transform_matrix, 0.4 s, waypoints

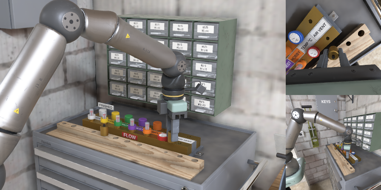R 571 -180 67, 1 0 -100, -64 -77 0, 27. Camera -329 -656 493, 81 52 -28, 54 -84 0
matrix: 0.767 -0.642 0.005 0.571 -0.642 -0.767 -0.002 -0.180 0.006 -0.002 -1.000 0.067; gripper: 0.027

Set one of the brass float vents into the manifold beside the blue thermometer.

matrix: 0.859 -0.512 0.002 0.604 -0.512 -0.859 0.000 -0.191 0.002 -0.001 -1.000 0.066; gripper: 0.023
